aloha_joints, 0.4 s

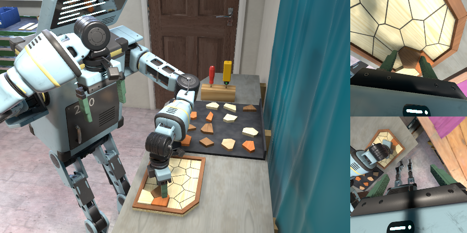R joints 130 35 -77 97 -63 113 -109, 399 -167 447, 0 0 -100, 0 -100 0, 110. L joints 89 7 -95 82 77 -82 133, 449 -22 41, 0 0 -100, 84 -54 0, 60. Torso joints 492. Base. Camera 998 -584 877, -54 64 -55, 78 63 -3
[1.562, 0.129, -1.653, 1.430, 1.346, -1.427, 2.324, 0.55, 2.274, 0.612, -1.350, 1.699, -1.094, 1.975, -1.910, 1.00, 0.492, 0.000, 0.000, 0.000]

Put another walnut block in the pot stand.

[1.568, 0.131, -1.647, 1.437, 1.351, -1.436, 2.327, 0.64, 2.274, 0.612, -1.350, 1.699, -1.094, 1.975, -1.910, 1.00, 0.492, 0.000, 0.000, 0.000]
